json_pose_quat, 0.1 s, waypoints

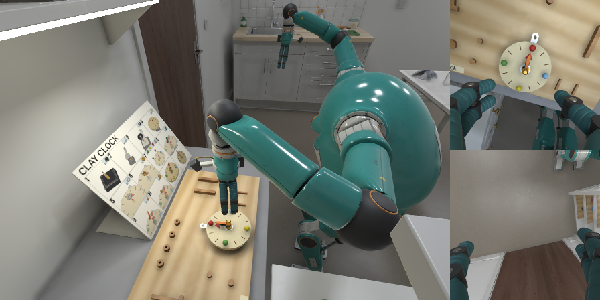R 386 -471 263, 0 0 -100, 0 100 0, 126, tips 0 -75 146, 12 74 147, -12 74 147. L 361 464 183, -1 0 -100, 43 -90 0, 75, tips 0 47 146, 12 -45 147, -12 -46 147. Base. Camera 208 841 645, 30 -73 -61, -93 -36 -3
{"right": {"position": [0.386, -0.471, 0.263], "rotation": [0.000, 0.001, 1.000, 0.000], "gripper": 0.126, "thumb": [0.000, -0.075, 0.146], "index": [0.012, 0.074, 0.147], "middle": [-0.012, 0.074, 0.147]}, "left": {"position": [0.361, 0.464, 0.183], "rotation": [0.001, -0.975, -0.222, 0.004], "gripper": 0.075, "thumb": [0.000, 0.047, 0.146], "index": [0.012, -0.045, 0.147], "middle": [-0.012, -0.046, 0.147]}, "base": [0.000, 0.000, 0.000]}

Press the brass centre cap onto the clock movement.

{"left": {"rotation": [0.002, -0.974, -0.226, 0.005]}, "base": [0.000, 0.000, -0.001]}
